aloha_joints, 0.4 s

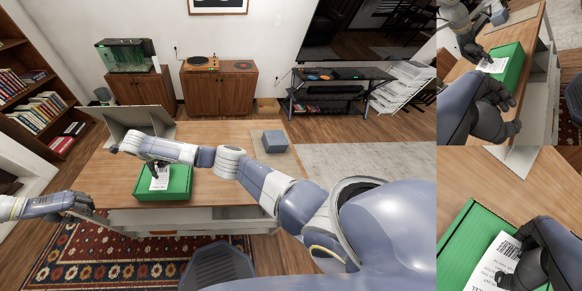R joints -22 65 -59 47 35 -92 79, 483 142 923, -33 8 -94, 89 -31 -34, 25, tips 15 19 124, 15 75 126, 6 44 74, -10 40 66, -21 39 59. L joints 87 59 -75 80 103 -101 -74, 343 376 973, -12 -18 -98, -32 94 -14, 19, tips 15 -30 125, 21 -63 125, 4 -63 125, -12 -64 122, -28 -66 109. Torso joints 636. Base. Head -16 50. Camera 80 -19 1497, 63 -18 -76, -28 -96 0
[1.524, 1.036, -1.301, 1.390, 1.796, -1.754, -1.299, 0.19, 0.015, -0.030, 0.125, 0.021, -0.063, 0.125, 0.004, -0.063, 0.125, -0.012, -0.064, 0.122, -0.028, -0.066, 0.109, -0.384, 1.130, -1.031, 0.829, 0.606, -1.603, 1.376, 0.26, 0.015, 0.019, 0.124, 0.015, 0.075, 0.126, 0.006, 0.044, 0.074, -0.010, 0.040, 0.066, -0.021, 0.039, 0.059, 0.636, 0.000, 0.000, 0.000, -0.286, 0.872]

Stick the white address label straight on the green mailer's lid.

[1.525, 1.036, -1.301, 1.391, 1.796, -1.754, -1.298, 0.19, 0.015, -0.030, 0.125, 0.021, -0.064, 0.125, 0.004, -0.063, 0.125, -0.012, -0.064, 0.122, -0.028, -0.066, 0.109, -0.368, 1.097, -1.091, 0.925, 0.518, -1.597, 1.446, 0.26, 0.015, 0.020, 0.124, 0.015, 0.074, 0.126, 0.006, 0.044, 0.074, -0.010, 0.040, 0.066, -0.021, 0.039, 0.059, 0.636, 0.000, 0.000, 0.000, -0.284, 0.873]
